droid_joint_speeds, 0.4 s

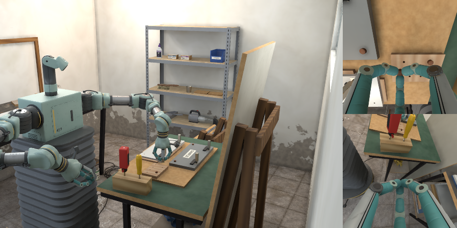R joints 80 73 -85 116 -80 55 -139, 457 -220 182, 22 71 -67, 92 -38 -9, 0, tips 0 -5 145, 5 7 148, -8 5 149. L joints 85 50 -96 93 -123 96 -43, 521 306 66, 0 0 -100, 53 -85 0, 9, tips 0 13 132, 11 -6 132, -11 -6 133. Torso joints 402. Base. Camera 1343 -1160 859, -44 85 -29, 88 47 1

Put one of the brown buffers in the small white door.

[0.00, 0.00, 0.00, 0.00, 0.00, 0.00, 0.00, 1.00, 0.000, 0.000, 0.000, 0.000, 0.000, 0.000, 0.000, 0.000, 0.000, 0.20, 0.51, -0.06, 0.19, 0.05, 0.13, -0.39, 1.00, 0.000, 0.000, 0.000, 0.000, 0.000, 0.000, 0.000, 0.000, 0.000, 0.000, 0.000, 0.000, 0.000]
